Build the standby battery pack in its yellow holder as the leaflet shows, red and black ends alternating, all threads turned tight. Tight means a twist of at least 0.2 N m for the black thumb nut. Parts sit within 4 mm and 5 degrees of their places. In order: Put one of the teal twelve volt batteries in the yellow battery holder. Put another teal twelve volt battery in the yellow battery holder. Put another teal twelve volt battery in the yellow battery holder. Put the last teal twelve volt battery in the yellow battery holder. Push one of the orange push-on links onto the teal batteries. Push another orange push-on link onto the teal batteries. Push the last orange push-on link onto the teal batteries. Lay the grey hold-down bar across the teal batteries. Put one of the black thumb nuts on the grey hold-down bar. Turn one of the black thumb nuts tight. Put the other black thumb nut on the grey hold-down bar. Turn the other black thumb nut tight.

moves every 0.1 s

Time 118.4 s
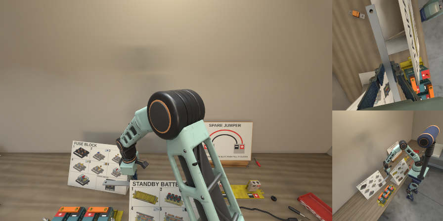C527 R451658341500600499496499400023e501529299

R447507494
R448506490501499501500
R449506486501498501500
R452504480
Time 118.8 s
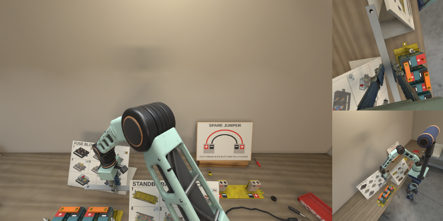C527 R428662337501600499497499400023e486538300

R453503475500499501500
R456502468
R460501464500499501500
R463500461
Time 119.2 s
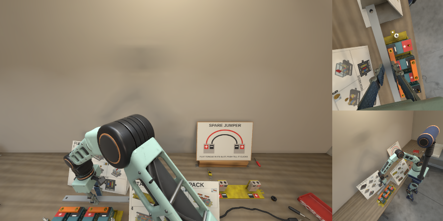C527 R409663324500600499499499400023e475543295

R465500461499499500500
R469503465499498500500
R473507472
R483509483501500501500
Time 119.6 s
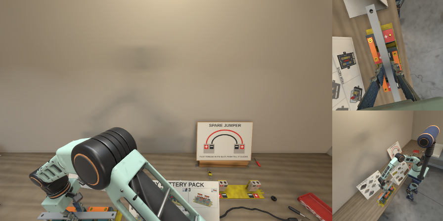C527 R395665309501600499500499400023e467549288

R491510493
R497507499
R499504501
hold
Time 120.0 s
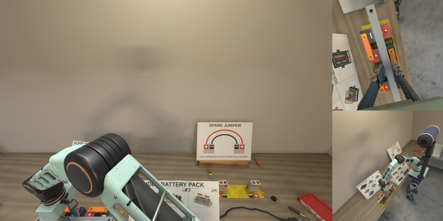C527 R392668307500600500500500400023e464551288

hold
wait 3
R500500501
R500501503
R501501505
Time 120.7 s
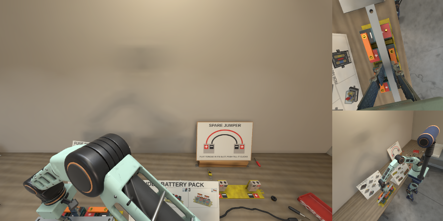C527 R392669307500600500500500400023e464552288

R501501506500500499500
R500501505
R500502505
R501503503500501500500
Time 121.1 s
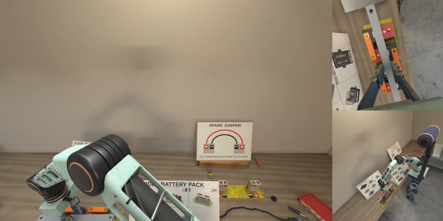C527 R392670310501600500500500400023e464553289

R501504502
R500505500
R500506500
R500505500
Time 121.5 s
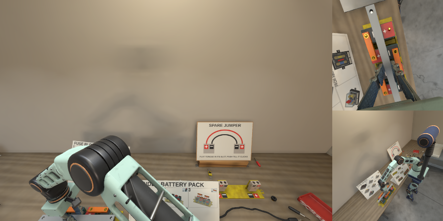C527 R392672310501600499499499400023e463554289

R500504500
R500504500
R500505500
R500505500
